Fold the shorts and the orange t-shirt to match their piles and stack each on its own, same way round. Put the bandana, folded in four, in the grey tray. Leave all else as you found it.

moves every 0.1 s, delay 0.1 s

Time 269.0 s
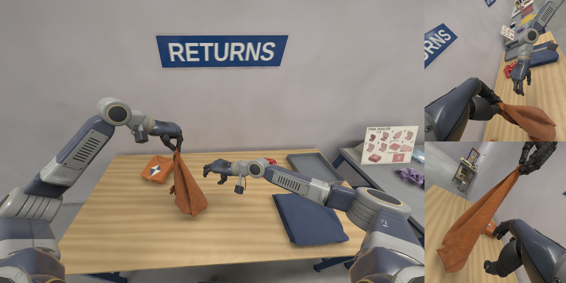C540 R504641351469594515415466540057t515511624i524583625m507583625r490540566l479539560e606591291 L469593352508599506419510443000t515458625i524450626m506453625r490457556l478458551e396584288 E500540

hold
hold
hold
hold
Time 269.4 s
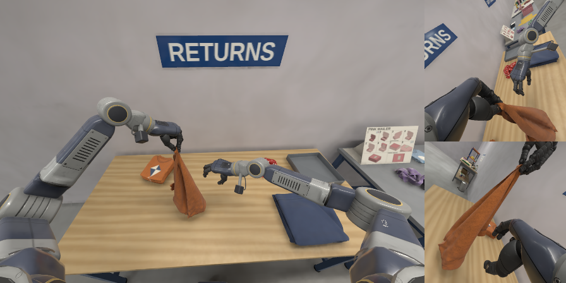C540 R504641351469594515415466540057t515511624i524583625m507583625r490540566l479539560e606591291 L469593352508599506419510443000t515458625i524450626m506453625r490457556l478458551e396584288 E500540

hold
hold
hold
hold
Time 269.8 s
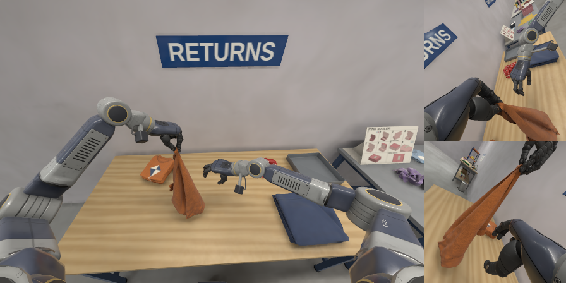C540 R504641351469594515415466540057t515511624i524583625m507583625r490540566l479539560e606591291 L469593352508599506419510443000t515458625i524450626m506453625r490457556l478458551e396584288 E500540

hold
hold
hold
hold
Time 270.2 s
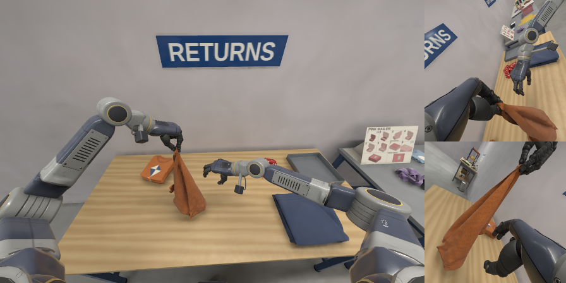C540 R504641351469594515415466540057t515511624i524583625m507583625r490540566l479539560e606591291 L469593352508599506419510443000t515458625i524450626m506453625r490457556l478458551e396584288 E500540

hold
hold
hold
hold
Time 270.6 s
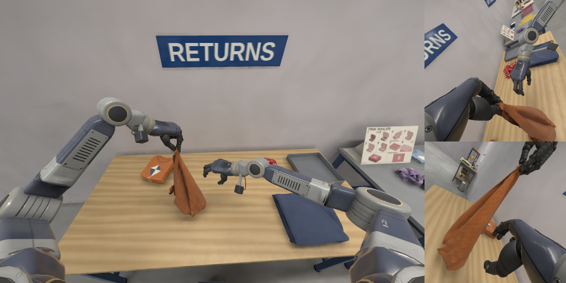C540 R504641351469594515415466540057t515511624i524583625m507583625r490540566l479539560e606591291 L469593352508599506419510443000t515458625i524450626m506453625r490457556l478458551e396584288 E500540

hold
hold
hold
hold
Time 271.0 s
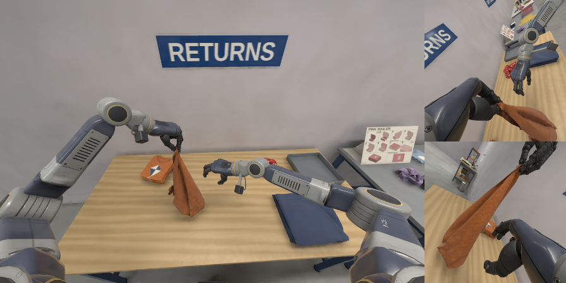C540 R504641351469594515415466540057t515511624i524583625m507583625r490540566l479539560e606591291 L469593352508599506419510443000t515458625i524450626m506453625r490457556l478458551e396584288 E500540

hold
hold
hold
hold
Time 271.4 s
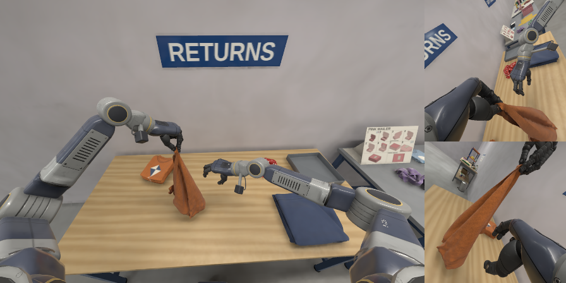C540 R504641351469594515415466540057t515511624i524583625m507583625r490540566l479539560e606591291 L469593352508599506419510443000t515458625i524450626m506453625r490457556l478458551e396584288 E500540

hold
hold
hold
hold
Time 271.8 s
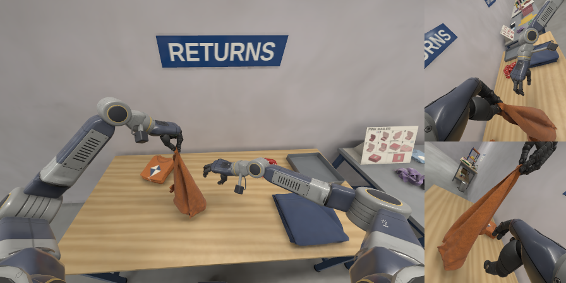C540 R504641351469594515415466540057t515511624i524583625m507583625r490540566l479539560e606591291 L469593352508599506419510443000t515458625i524450626m506453625r490457556l478458551e396584288 E500540

hold
hold
hold
hold
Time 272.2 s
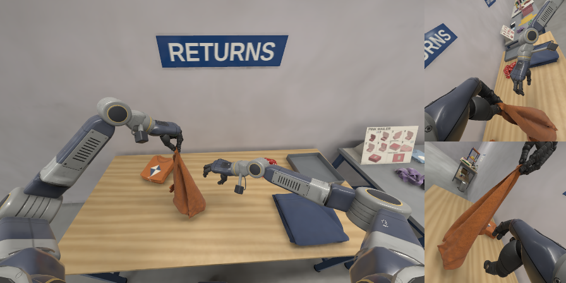C540 R504641351469594515415466540057t515511624i524583625m507583625r490540566l479539560e606591291 L469593352508599506419510443000t515458625i524450626m506453625r490457556l478458551e396584288 E500540

hold
hold
hold
hold
hold
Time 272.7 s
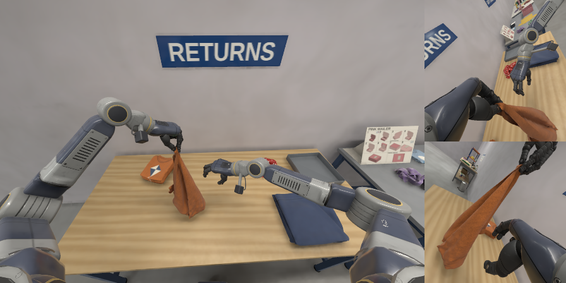C540 R504641351469594515415466540057t515511624i524583625m507583625r490540566l479539560e606591291 L469593352508599506419510443000t515458625i524450626m506453625r490457556l478458551e396584288 E500540

hold
hold
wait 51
R500500499498501501500t500501500 L500499498500502500500
R501501499496502503500t500509500i500496500m500496499r500500499l500500499 L500498496500503500500
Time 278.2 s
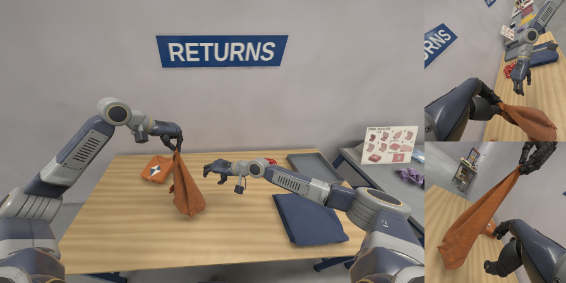C540 R504641351469594514415466540057t515511624i524583625m507583625r490540566l479539560e606591291 L469593352508599506418510443000t515458625i524450626m506453625r490457556l478458551e396584288 E500540

R502501499494503505500t500502500i500497500m500498500r500501500l500501500 L499496495500505500500
R503501499492503506500t500510500i499495500m500495500r500500499l500500499 L499495494500506500500
R503502499491504506500t500498500i500499500m500500501r500500501l500500501 L499495493500507500500
R502502499490504506500i500501500m500501500e498507497 L499496493500507500500
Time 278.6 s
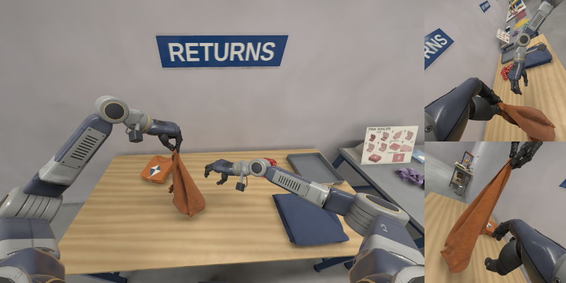C540 R505642351463593506420464547046t515518624i523579625m507579625r490540565l479539559e606595289 L469592350509599505414510450000t515458625i524450626m506453625r490457556l478458551e396584288 E500540

R502502499491504506500t500495500 L498496493500507500500
R502502499491504506500i500501500 L498495494500507500500
R503502499491504506500 L499495493500507500500
R503502498491504506500 L499496493500507500500
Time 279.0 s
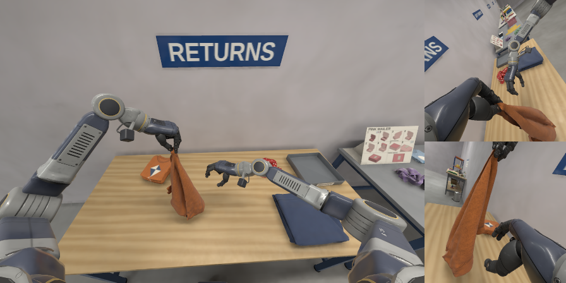C540 R505643351454589496426465557052t515514624i524580625m507580625r490540567l479539560e605598287 L468590348509599505409510459000t515458625i524450626m506453625r490457556l478458551e396584288 E500540

R503502499491504506500 L499496493500507500500
R503502499491504506500 L499495493499507500500
R503503499491504506500 L499495494500507500500e500495502
R503503499491504506500 L499496494500507500500
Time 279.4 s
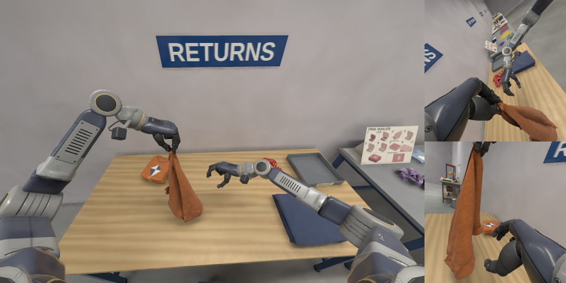C540 R506644350446583487433467566052t515514624i524580625m507580625r490540567l479539560e604602284 L467589345510599503406510469000t515458625i524450626m506453625r490457556l478458551e396583289 E500540

R503503499491505506500 L498496494500507500500
R502502498491504506500 L498495493500507500500
R502502498491504506500 L499495493500507500500
R503502499491504506500e498504498 L499495493500507500500
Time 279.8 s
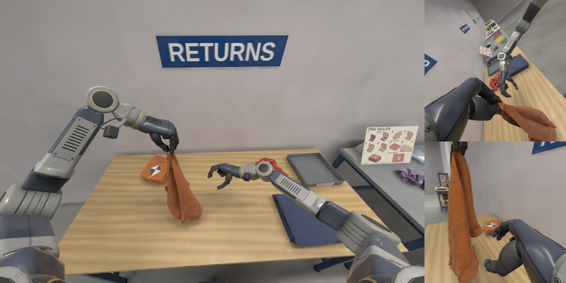C540 R507645350438575479440471575052t515514624i524580625m507580625r490540567l479539560e603606282 L466587343510599503403510479000t515458625i524450626m506453625r490457556l478458551e396582289 E500540

R503503499491504506500 L499496493500507500500
R503503499491504506500 L499495493499507500500
R502503498491504506500 L499495494499507500500
R503503498491504506500 L499496494500507500500
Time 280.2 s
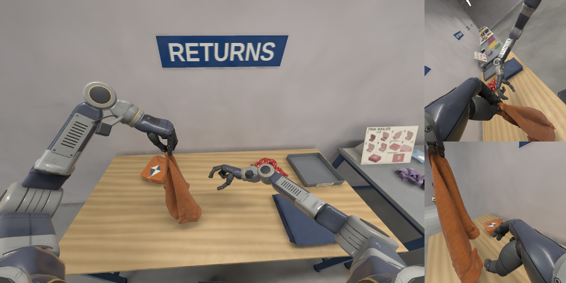C540 R508646350429566474448477582052t515514624i524580625m507580625r490540567l479539560e602609280 L466585340510599501401510489000t515458625i524450626m506453625r490457556l478458551e397581290 E500540

R503503498491504506500 L499496493500507501500
R503503499491504506500 L499495493500507501500
R502503498491504506500 L499495493500507500500
R502502498491504506500 L499496493500507500500
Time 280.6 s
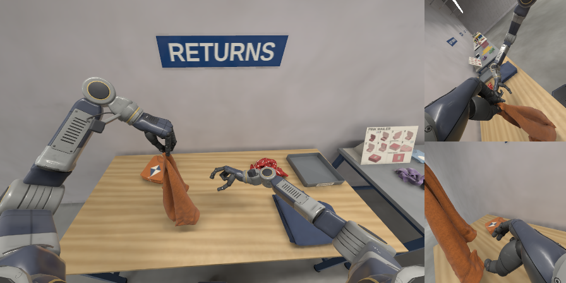C540 R508647350422555470455484588052t515514624i524580625m507580625r490540567l479539560e601612278 L465584338510600500400510500000t515458625i524450626m506453625r490457556l478458551e398580292 E500540

R502503498491504506500 L499496494500507500500
R503503498491504506500e498503498 L498495494500507500500e501494503
R503503498491504506500 L499495493500507500500e499491502
R503503498491504506500 L499496493500507500500e498490501
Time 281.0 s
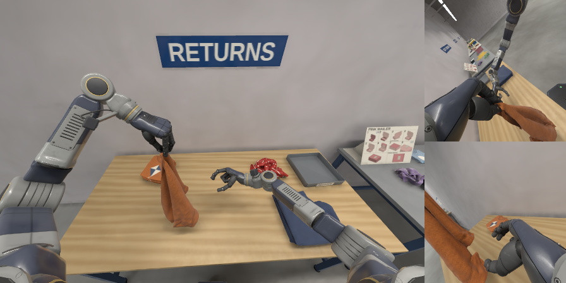C540 R509648349416543468461493592052t515514624i524580625m507580625r490540567l479539560e600614275 L464582336510599499401510510000t515458625i524450626m506453625r490457556l478458551e398579293 E500540

R501502498493504505500 L499496494500506500500e498492500
R501501499495503503500 L499497495500504500500e498492500
hold
hold
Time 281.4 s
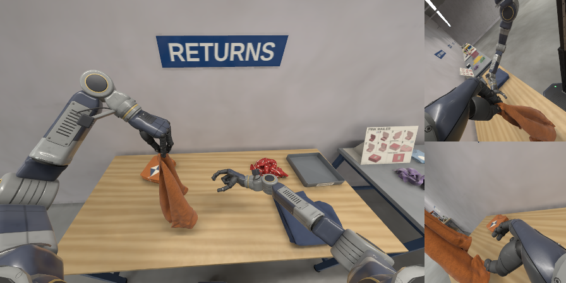C540 R509649349412535468466500594052t515514624i524580625m507580625r490540567l479539560e599616274 L464581334510600498402510518000t515458625i524450626m506453625r490457556l478458551e397575292 E500540

hold
hold
hold
hold
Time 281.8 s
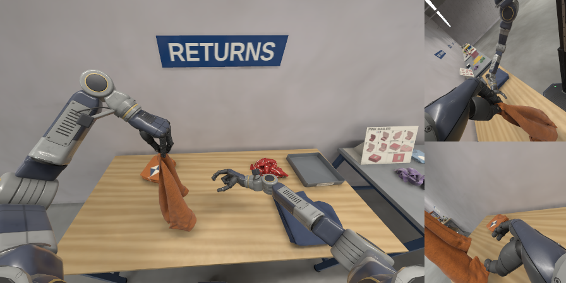C540 R509649349412535468466500594052t515514624i524580625m507580625r490540567l479539560e599616274 L464581334510599498402510518000t515458625i524450626m506453625r490457556l478458551e397575292 E500540

hold
hold
hold
hold
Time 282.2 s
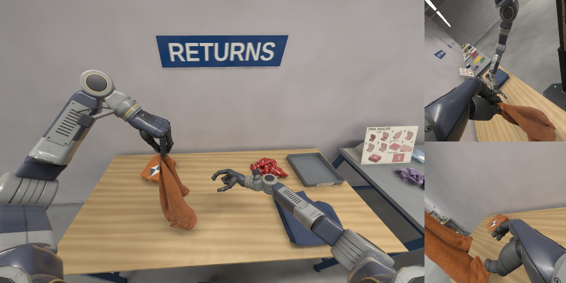C540 R509649349412535468466500594052t515514624i524580625m507580625r490540567l479539560e599616274 L464581334510599498402510518000t515458625i524450626m506453625r490457556l478458551e397575292 E500540

hold
hold
hold
hold
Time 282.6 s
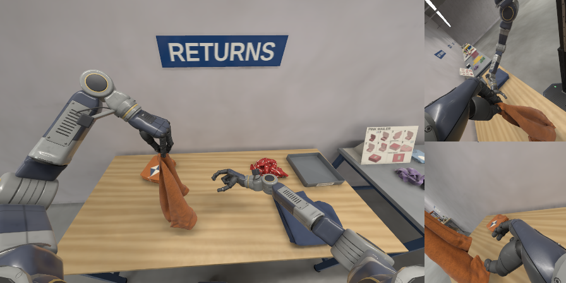C540 R509649349412535468466500594052t515514624i524580625m507580625r490540567l479539560e599616274 L464581334510599498402510518000t515458625i524450626m506453625r490457556l478458551e397575292 E500540

hold
hold
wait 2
R501499498
hold
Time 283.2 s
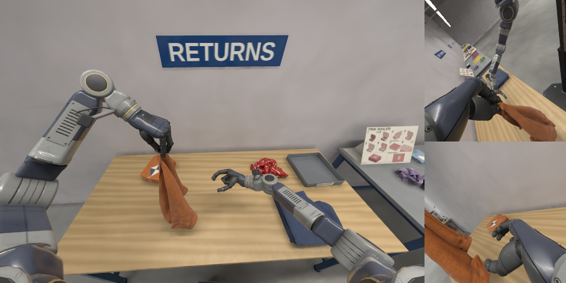C540 R509649349412535468466500594052t515514624i524580625m507580625r490540567l479539560e599616274 L464581334510599498402510518000t515458625i524450626m506453625r490457556l478458551e397575292 E500540

hold
hold
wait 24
R499499499
R495499499500499501500
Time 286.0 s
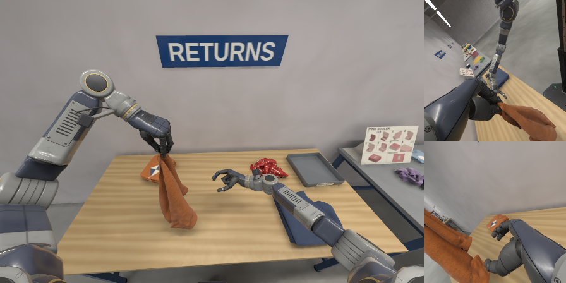C540 R510649349412535468466500594052t515514624i524580625m507580625r490540567l479539560e599616274 L464581334510599498402510518000t515458625i524450626m506453625r490457556l478458551e397575292 E500540

R489499499500497501500
R483498500500496500500
R478496501500495500500
R476497501499494501500
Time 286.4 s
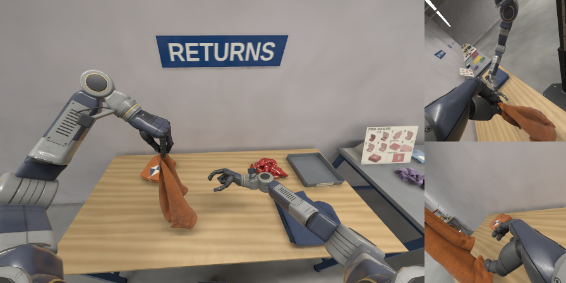C540 R504648349413534464462500592052t515514624i524580625m507580625r490540567l479539560e597616277 L464581334510600498402510518000t515458625i524450626m506453625r490457556l478458551e396575292 E500540

R476497501499494501500e485495521
R476496501500495501500e485494520
R476496501500495501500
R476497500500495500500
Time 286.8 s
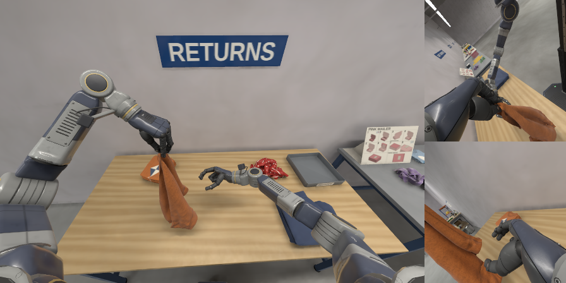C540 R493647350416532456453500589052t515514624i524580625m507580625r490540567l479539560e591614285 L464581334510599498402510518000t515458625i524450626m506453625r490457556l478458551e397575292 E500540

R476497501500495500500
R476497501500495501500
R477497500500495501500
R481497500500495501500
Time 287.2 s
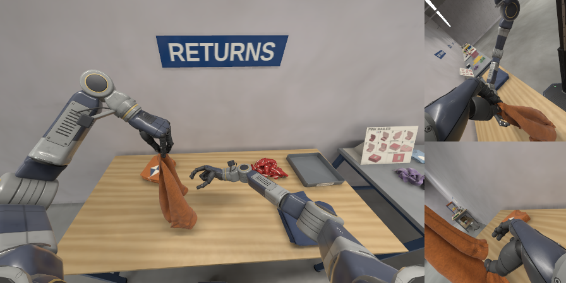C540 R483646350420531449446500584052t515514624i524580625m507580625r490540567l479539560e582613292 L464581334510599498402510518000t515458625i524450626m506453625r490457556l478458551e397575292 E500540

R487497500500497500500
R494498499500499500500
hold
hold
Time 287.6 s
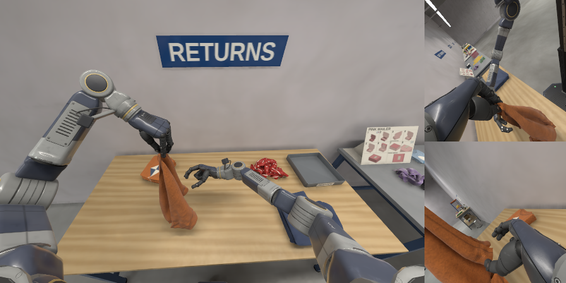C540 R478645351422531446443500582052t515514624i524580625m507580625r490540567l479539560e577611296 L464581334510599498402510518000t515458625i524450626m506453625r490457556l478458551e397575292 E500540

hold
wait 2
R502500499
hold
hold
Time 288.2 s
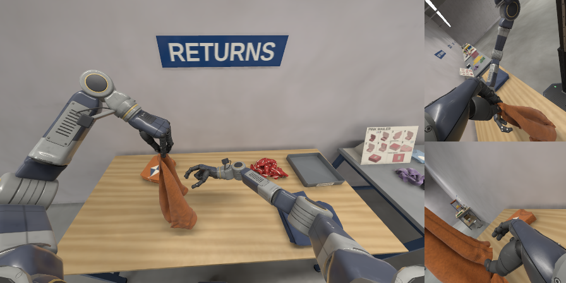C540 R478645351422531446443500582052t515514624i524580625m507580625r490540567l479539560e576611296 L464581334510599498402510518000t515458625i524450626m506453625r490457556l478458551e397575292 E500540

hold
R498500497
R495501495
R491503492
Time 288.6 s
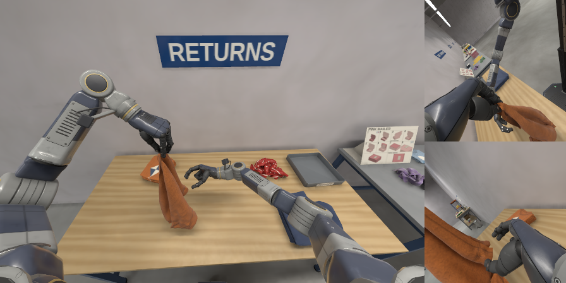C540 R477646350422531446443500582052t515514624i524580625m507580625r490540567l479539560e576612296 L464581334510599498402510518000t515458625i524450626m506453625r490457556l478458551e397575292 E500540

R489504490
R488504489
R489504490
R491503491
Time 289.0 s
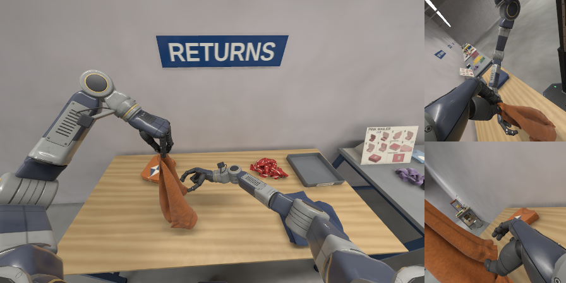C540 R472648347422531446443500582052t515514624i524580625m507580625r490540567l479539560e575613295 L464581334510599498402510518000t515458625i524450626m506453625r490457556l478458551e397575292 E500540

R494502494
R497501496
hold
hold
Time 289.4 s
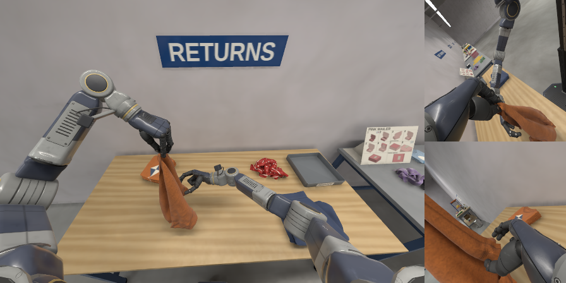C540 R470649345422531446443500582052t515514624i524580625m507580625r490540567l479539560e573615294 L464581334510599498402510518000t515458625i524450626m506453625r490457556l478458551e397575292 E500540

hold
Rt500505500i500495500m500495500
hold
Rt500505500i500495500m500495500
Rt500504500i500495500m500495500
Rt500503500i500495500m500495500
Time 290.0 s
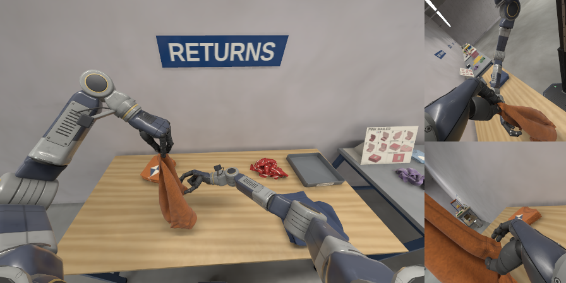C540 R470649345422531446443500582042t515518624i524575625m507575625r490540567l479539560e573615294 L464581334510599498402510518000t515458625i524450626m506453625r490457556l478458551e397575292 E500540

Rt500503500i500495500m500495500
Rt500503500i500495500m500495500
Rt500504500i500495500m500495500
Rt500504500i500495500m500495500
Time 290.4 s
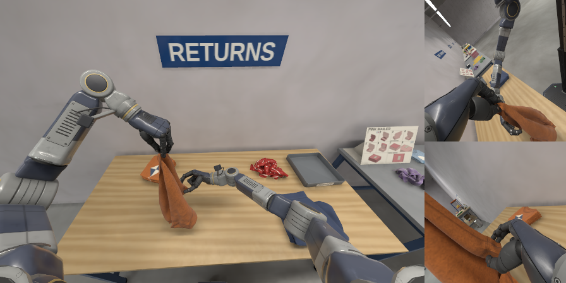C540 R470649345422531446443500582032t515522624i524569625m507569625r490540567l479539560e573615294 L464581334510599498402510518000t515458625i524450626m506453625r490457556l478458551e397575292 E500540

Rt500504500i500495500m500495500
Rt500504500i500495500m500495500
Rt499504500i500495500m500495500
Rt499504500i500494500m500495500
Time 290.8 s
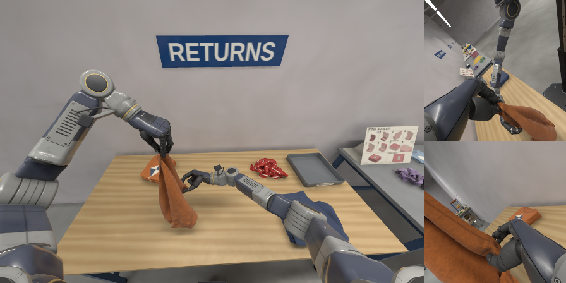C540 R470649345422531446443500582021t516527624i524563626m507563625r490540567l479539560e573615294 L464581334510599498402510518000t515458625i524450626m506453625r490457556l478458551e397575292 E500540

Rt500504500i500494500m500495500
Rt500504500i500494500m500495500
Rt500505500i500494500m500495500
Rt500505500i500494499m500495500
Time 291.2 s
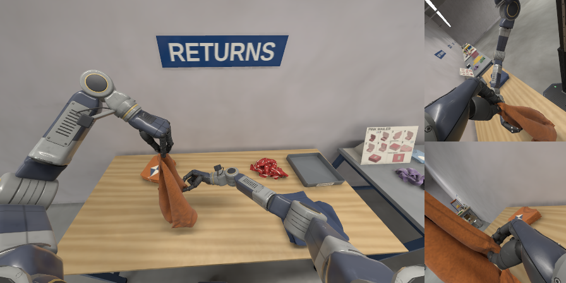C540 R470649345422531446443500582010t515531624i524555626m507556625r490540567l479539560e573615294 L464581334510599498402510518000t515458625i524450626m506453625r490457556l478458551e397575292 E500540

Rt500505500i500493499m500495500
Rt500505500m500495500
Rt500506500m500494500
Rt500505499i499498499m500497499
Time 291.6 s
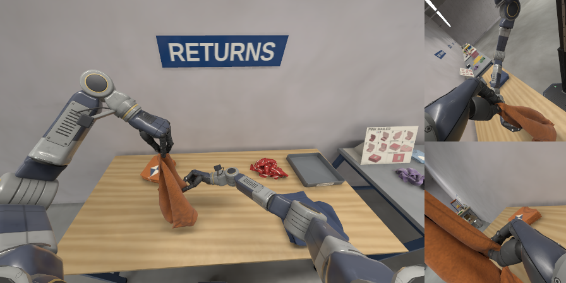C540 R470649345422531446443500582001t515535625i525550626m507551626r490540567l479539560e573615294 L464581334510599498402510518000t515458625i524450626m506453625r490457556l478458551e397575292 E500540

Rt502520493i496491496m498490494r500500498l500500499
Rt504535484i494484492m497483489r500500497l501500497
Rt506544475i492478489m497478485r500500497
Rr500500497l501501497
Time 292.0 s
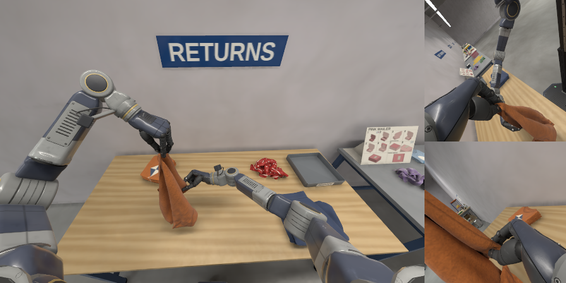C540 R470649345422531446443500582000t514536625i524550625m506550626r490540565l479539559e573615294 L464581334510599498402510518000t515458625i524450626m506453625r490457556l478458551e397575292 E500540

Rr500500497
Rr500500497l500500498
Rr500500497l500500498
Rt507542476l500500498
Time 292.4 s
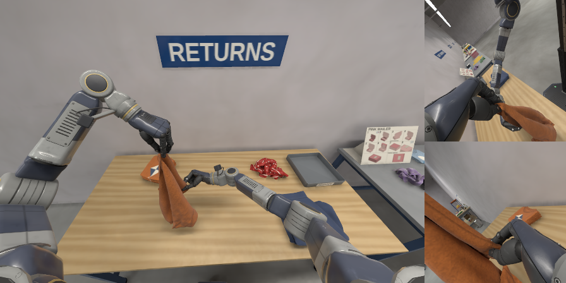C540 R470649345422531446443500582000t514537625i524548625m506549626r490540561l479540555e573615294 L464581334510599498402510518000t515458625i524450626m506453625r490457556l478458551e397575292 E500540

Rr500501497l500501498
Rl500501498
Rl500501498
Rr500501498
Rl500501499
Rr499501499
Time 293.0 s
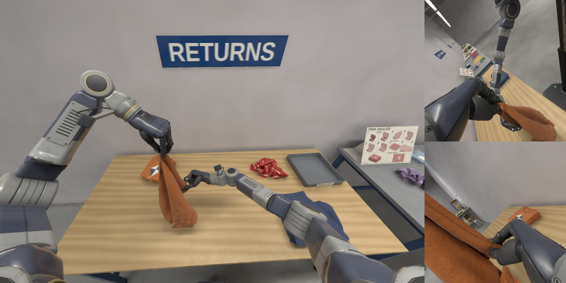C540 R470649345422531446443500582000t514537625i524548625m506549626r490542556l478541551e573615294 L464581334510599498402510518000t515458625i524450626m506453625r490457556l478458551e397575292 E500540

Rr499502499
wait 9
Re494505497
Re491509493
R501499498e490510492
